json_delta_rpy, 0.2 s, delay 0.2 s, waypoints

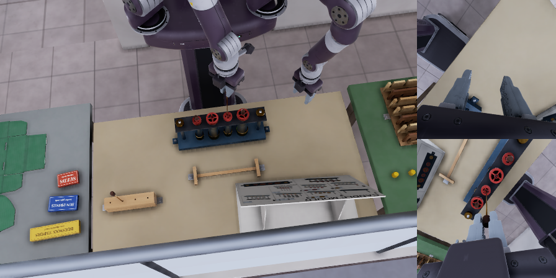R 309 26 1138, -1 1 -100, -71 -70 0, 13. L 248 315 929, 0 0 -100, 86 51 0, 50. Base. Camera 921 -52 2162, -41 0 -91, 12 99 -5

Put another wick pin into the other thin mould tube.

{"right": {"position": {"x": -1.3, "y": 0.2, "z": -35.8}, "rotation": {"roll": 0.0, "pitch": 0.0, "yaw": 0.1}, "grip": 0.00}, "left": {"position": {"x": 0.0, "y": -0.1, "z": 0.2}, "rotation": {"roll": -0.3, "pitch": -0.1, "yaw": 0.1}}, "base": {"forward": 0.0, "left": -0.2, "turn_left": 0.0}}
